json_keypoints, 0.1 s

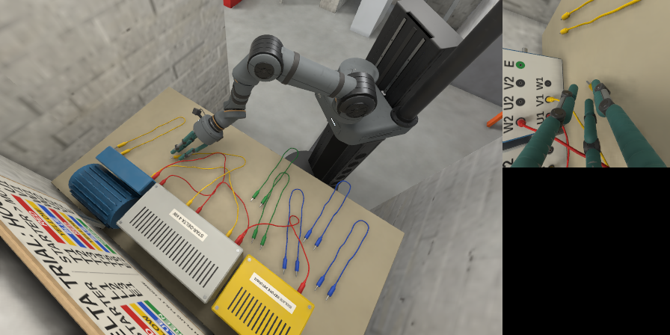R 734 7 37, 81 6 -58, -23 -89 -41, 30. Base. Camera 586 518 831, -13 -43 -90, -97 25 3
{"arm": {"points": [636.4, 0.3, 106.5, 739.7, 29.3, 47.3, 728.4, -14.7, 27.0]}, "base": [0.0, 0.0, 0.000]}

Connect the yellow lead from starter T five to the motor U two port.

{"arm": {"points": [638.8, 0.5, 89.7, 741.9, 26.9, 30.1, 732.2, -11.8, 12.2]}}
